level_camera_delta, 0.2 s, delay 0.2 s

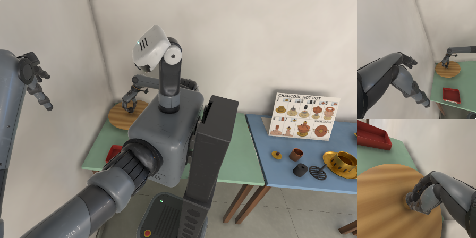R -297 827 982, 1 100 0, -84 1 -55, 26, tips 17 25 124, 25 67 125, 6 67 124, -14 43 57. L -355 297 415, 11 94 31, 50 21 -84, 96, tips 17 13 122, 29 -106 123, 6 -107 125, -18 -107 121. Base. Camera 1678, 3 68 73, 100 -5 0

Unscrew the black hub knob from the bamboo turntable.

R500501500500548500506t500496500i500504500m500504500r500498500 L500500500t500500500
